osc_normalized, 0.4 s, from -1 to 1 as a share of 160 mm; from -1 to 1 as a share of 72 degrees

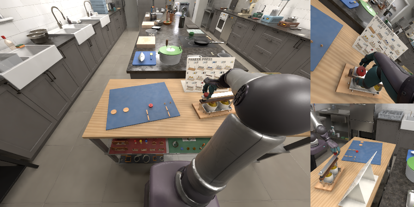R 526 -190 1039, -2 -1 -100, 100 -2 -2, 42, tips 15 18 124, 24 75 126, 7 75 125, -10 40 66, -21 39 59. Base. Head 0 48. Camera 20 153 1511, 67 0 -74, 0 -100 0

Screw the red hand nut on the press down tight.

[0.002, 0.002, 0.001, 0.005, -0.002, 0.638, 0.28, 0.000, 0.026, 0.000, 0.000, -0.027, 0.000, 0.000, -0.024, 0.000, 0.000, 0.000, 0.000, 0.000, 0.000, 0.000, 0.000, 0.000, 0.000, 0.000, 0.000]
